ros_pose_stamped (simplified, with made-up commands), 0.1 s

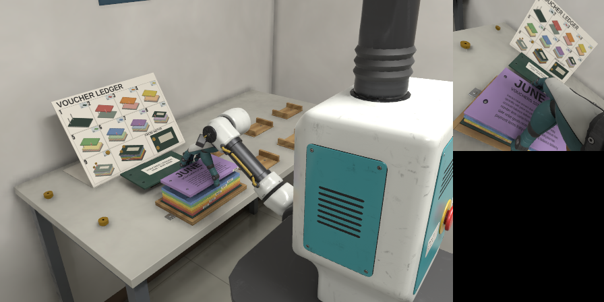R 560 -224 80, 5 6 -100, 100 -1 5, 96, tips 15 -22 118, 21 115 120, 5 114 122, -12 114 118, -28 104 103. Base. Camera -139 452 651, 59 -67 -45, -76 -65 -2
pose: {position: {x: 0.5605, y: -0.2241, z: 0.0801}, orientation: {x: -0.710, y: -0.703, z: -0.041, w: 0.005}}
gripper: {position: 0.0960}
thumb: {thumb_x: 0.0147, thumb_y: -0.0222, thumb_z: 0.1178}
index: {index_x: 0.0213, index_y: 0.1146, index_z: 0.1196}
middle: {middle_x: 0.0046, middle_y: 0.1136, middle_z: 0.1217}
ring: {ring_x: -0.0122, ring_y: 0.1140, ring_z: 0.1179}
little: {little_x: -0.0282, little_y: 0.1039, little_z: 0.1025}
base: {forward: 0.0000, left: 0.0000, turn_left: 0.000}

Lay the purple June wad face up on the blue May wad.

pose: {position: {x: 0.5601, y: -0.2235, z: 0.0763}, orientation: {x: -0.710, y: -0.703, z: -0.040, w: 0.005}}
thumb: {thumb_x: 0.0127, thumb_y: -0.0014, thumb_z: 0.1239}
index: {index_x: 0.0206, index_y: 0.0952, index_z: 0.1254}
middle: {middle_x: 0.0049, middle_y: 0.1041, middle_z: 0.1236}
ring: {ring_x: -0.0121, ring_y: 0.1084, ring_z: 0.1199}
little: {little_x: -0.0283, little_y: 0.1042, little_z: 0.1019}
base: {forward: 0.0000, left: 0.0001, turn_left: 0.000}
